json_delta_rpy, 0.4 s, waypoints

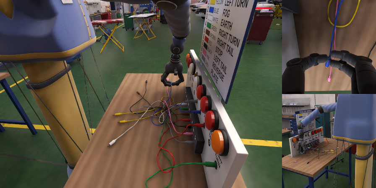R 659 109 45, -8 14 -99, -100 -6 7, 4, tips 0 -14 158, 15 13 158, -15 13 161. Base. Camera 624 -799 538, -16 83 -53, 99 16 -6

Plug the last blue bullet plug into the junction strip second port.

{"arm": {"position": {"x": -2.1, "y": -14.4, "z": 17.5}, "rotation": {"roll": -0.2, "pitch": -0.7, "yaw": -7.6}, "grip": 0.00, "thumb": {"thumb_x": 0.0, "thumb_y": 6.3, "thumb_z": -4.1}, "index": {"index_x": 0.0, "index_y": -1.4, "index_z": -0.7}, "middle": {"middle_x": 0.0, "middle_y": -9.0, "middle_z": -4.1}}, "base": {"forward": -0.2, "left": 0.0, "turn_left": 0.0}}
